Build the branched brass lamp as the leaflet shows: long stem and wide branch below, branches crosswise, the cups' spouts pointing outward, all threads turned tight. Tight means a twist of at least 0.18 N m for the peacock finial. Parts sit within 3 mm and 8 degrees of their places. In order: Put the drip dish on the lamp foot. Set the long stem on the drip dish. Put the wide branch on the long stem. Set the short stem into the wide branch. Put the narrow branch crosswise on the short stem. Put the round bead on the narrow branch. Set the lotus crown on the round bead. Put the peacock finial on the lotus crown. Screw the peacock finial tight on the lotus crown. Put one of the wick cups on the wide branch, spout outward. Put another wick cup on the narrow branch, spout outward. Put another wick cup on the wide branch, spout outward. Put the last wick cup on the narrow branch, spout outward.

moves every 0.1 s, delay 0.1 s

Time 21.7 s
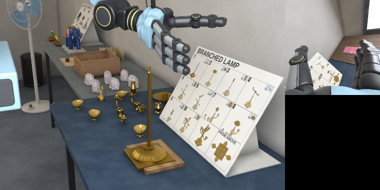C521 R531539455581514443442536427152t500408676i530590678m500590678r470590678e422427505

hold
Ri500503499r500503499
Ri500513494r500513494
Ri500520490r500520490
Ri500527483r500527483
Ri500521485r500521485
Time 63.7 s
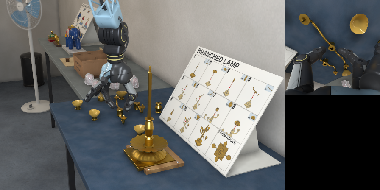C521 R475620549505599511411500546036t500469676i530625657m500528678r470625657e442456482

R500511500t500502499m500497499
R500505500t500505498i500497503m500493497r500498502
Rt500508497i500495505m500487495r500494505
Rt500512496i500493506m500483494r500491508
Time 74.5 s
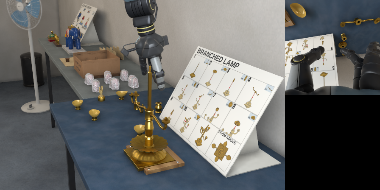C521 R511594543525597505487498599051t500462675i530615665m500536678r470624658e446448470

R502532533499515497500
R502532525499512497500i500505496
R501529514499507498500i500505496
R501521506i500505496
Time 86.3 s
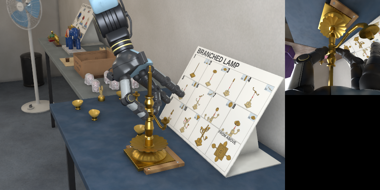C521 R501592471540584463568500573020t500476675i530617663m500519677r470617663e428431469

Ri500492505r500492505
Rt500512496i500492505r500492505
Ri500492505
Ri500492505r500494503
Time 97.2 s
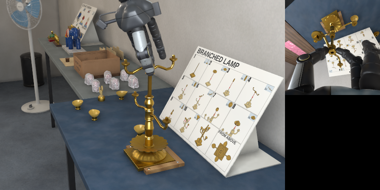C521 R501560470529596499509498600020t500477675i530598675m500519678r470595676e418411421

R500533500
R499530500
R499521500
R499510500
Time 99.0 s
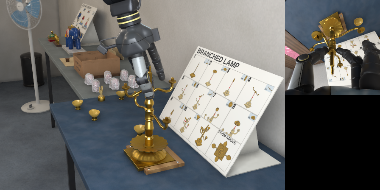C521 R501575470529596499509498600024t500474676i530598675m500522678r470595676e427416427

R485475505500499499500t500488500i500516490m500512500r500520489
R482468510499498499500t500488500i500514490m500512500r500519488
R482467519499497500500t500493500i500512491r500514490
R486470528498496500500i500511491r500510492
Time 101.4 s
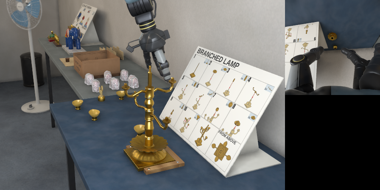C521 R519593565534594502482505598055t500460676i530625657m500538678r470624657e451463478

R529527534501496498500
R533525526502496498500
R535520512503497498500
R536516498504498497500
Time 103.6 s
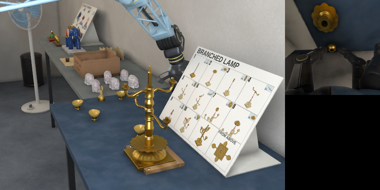C521 R547623572538592510475500597030t500472676i530625657m500525678r470624657e463501484

Rt500510497i500493506m500485495r500495505
Rt500513496i500493506m500480493r500492506
Rt500510497i500492506m500486495r500492506
Rt500511497i500492506m500486495r500492506
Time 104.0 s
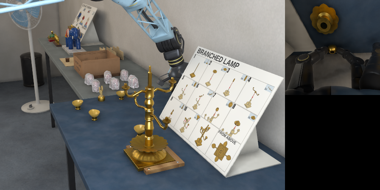C521 R547625572538592510475500597023t500475675i530620661m500521677r470620661e463502484

Ri500492506r500492505
Ri500492505m500485495r500492505
Ri500492505r500492505
Ri500492505m500484494r500492505
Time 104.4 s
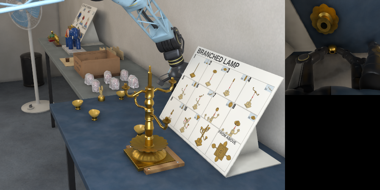C521 R547624572538592510475500597023t500475675i530610668m500521677r470609668e463502484

Rt500511496i500492505r500492505
R500499500i500492505m500483494r500491504
R499493500r500493503
R497484502
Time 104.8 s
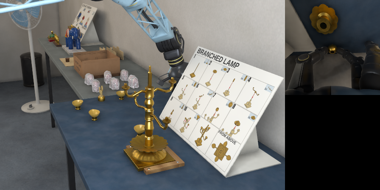C521 R546624573538592510475500597022t500475675i530604672m500521677r470599674e463501484

R489473507498500499500
R479466512497499499500
R468464514496498500500
R462465509496498500500
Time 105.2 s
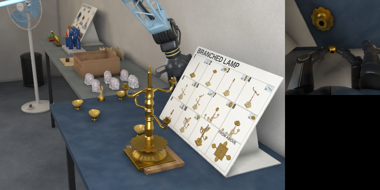C521 R542615575538592509474501597022t500475675i530599675m500521677r470595676e460493485

R462466496497499500500e485455496
R466466482498499500500
R472465469
R476465461
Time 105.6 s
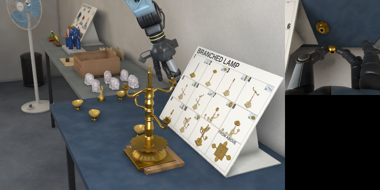C521 R527601575539592507472505596022t500475675i530599675m500521677r470595676e454475484

R480466455500500501500
R483468452
R486470450501500501500
R487471451e489459460
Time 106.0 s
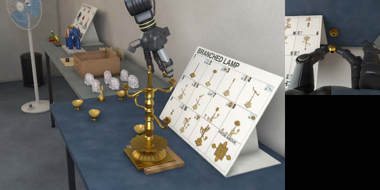C521 R519587557539592508471505596022t500475675i530599675m500521677r470595676e448453472

R488472449
R489472448500500502500
R489473448
R490473448500500501500
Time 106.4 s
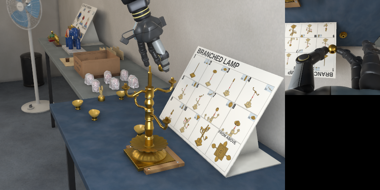C521 R513576537539592509470503595022t500475675i530598675m500521677r470595676e441436456

R491474448500500501500
R491474447500500501500
R492475447501500501500
R492476447
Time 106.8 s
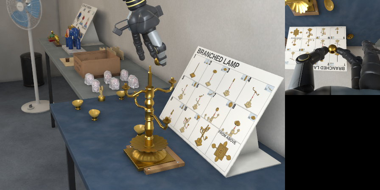C521 R509565516538592510470502595022t500475675i530598675m500521677r470595676e432423441

R491476447
R491477446500499501500
R491479447501499501500
R492481447e468482473
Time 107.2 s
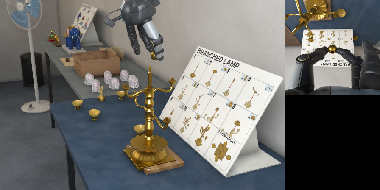C521 R505555495538592511469501595022t500475675i530598675m500521677r470595676e420412426

R493486452501500501500e469485482
R493491458
R495501468
R498507480500500501500
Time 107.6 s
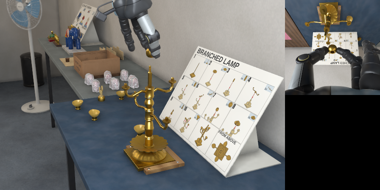C521 R502549475538592513468499595022t500475675i530598675m500521677r470595676e408406416

R499508492
hold
hold
hold
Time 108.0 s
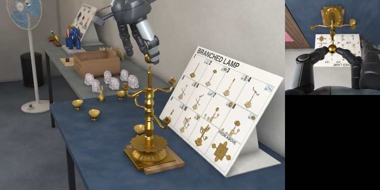C521 R501552470537592514468499595022t500475675i530598675m500521677r470595676e408406414

hold
hold
hold
R500504500
R500508500
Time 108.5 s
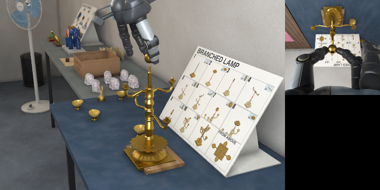C521 R501552470537592513468499595022t500475675i530598675m500521677r470595676e408406414

R500510500501500500500
R499510500
R499510500
R500511500
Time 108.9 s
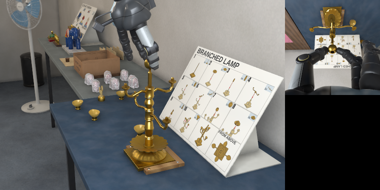C521 R501556470537592514468498595022t500475675i530598675m500521677r470595676e410407415

R500512500
R500513500
R500517500
R500521499
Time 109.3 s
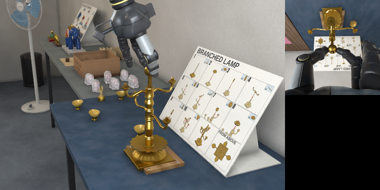C521 R501561470537592514468498595022t500475675i530598675m500521677r470595676e414409418

R500520500
R499514500
R499507500
hold
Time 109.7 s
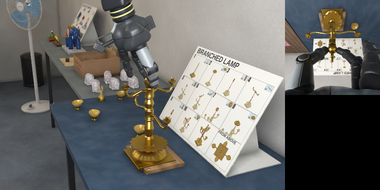C521 R501568470537592514468498595022t500475675i530598675m500521677r470595676e418411423

R500500499
hold
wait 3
R500500500t500506498m500491497
R500501500t500499500m500499500
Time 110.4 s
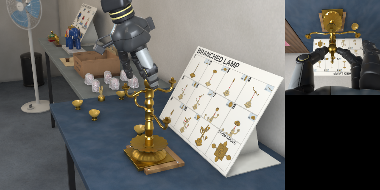C521 R501569470537592514468498595023t500475675i530598675m500521677r470595676e418411424

Rm500501500
hold
R500500500t500499500m500501500
R499499500
R494494499t500495500i500502499m500505500r500502499
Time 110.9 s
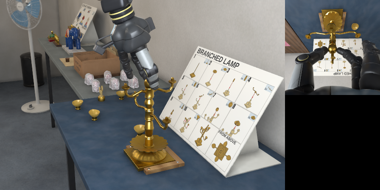C521 R501569470537592514468498595027t500473675i530598675m500523678r470595676e418411424

R488488499500501500500t500490500i500514492m500509500r500514493
R480484502500503501500t500489500i500515491m500511500r500520489
R475483509500506502500t500493500i500512492r500519488
R475489520500510503500i500506495r500515489e482493508
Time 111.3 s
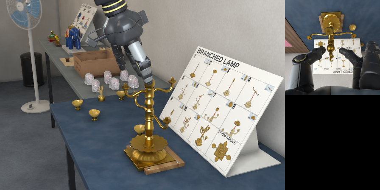C521 R495564470537592513471498596045t500464676i530612668m500533678r470611668e413408423

R480496531500512503500i500513490r500510492
R489506540500512504500i500512490
R496511544500512504500i500512490r500503497
R503515547500512504500i500505496r500502498
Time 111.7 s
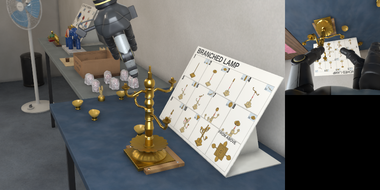C521 R488563483534594508487496599050t500463676i530620662m500535678r470623658e409407430

R508517550501512503500i500505496
R512520551501512503500i500502498
R515522550500511503500
R517522549500511502500
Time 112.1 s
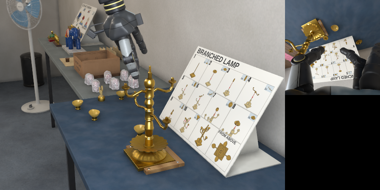C521 R492571504530595502505496600050t500463676i530623658m500535678r470624657e419415444

R518523549501511502500i500503498
R518522549501511501500
R520522549501511501500i500501498
R519522549500511501500i500501499
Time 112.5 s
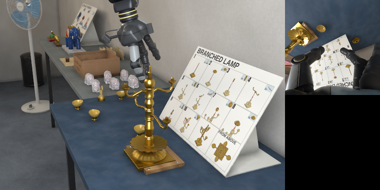C521 R499580524527596498522496598050t500463676i530624657m500535678r470624657e430428460

R519522549500511501500
R518522549501511501500
R518521550501511501500
R520523548500511501500
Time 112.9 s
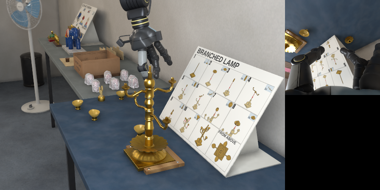C521 R507590544523597493538497593050t500463676i530625656m500535678r470624657e438445475

R523524546500511500500e516552532
R528527538500511500500
R533529528500510500500
R535532516500509500500
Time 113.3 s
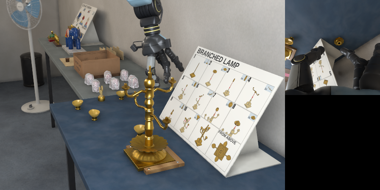C521 R516600561520597488552500585050t500463676i530625656m500535678r470624657e445467489

R532535506501508500500
R524532499501506500500
R515527497
R506517498
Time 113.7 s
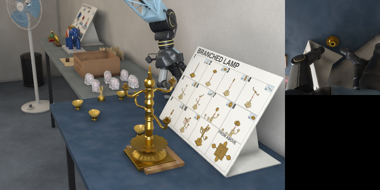C521 R528613564517598486561501579050t500463676i530625656m500535678r470624657e451489494

hold
hold
hold
hold
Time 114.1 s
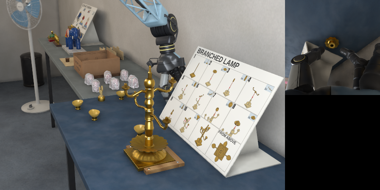C521 R528616563518597486561500579050t500463676i530625656m500535678r470624657e452492495

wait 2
R501504499t500501500m500498500
R501509499t500505500m500495500
R501513499t500508500m500492500
R500512500t500511500m500490500
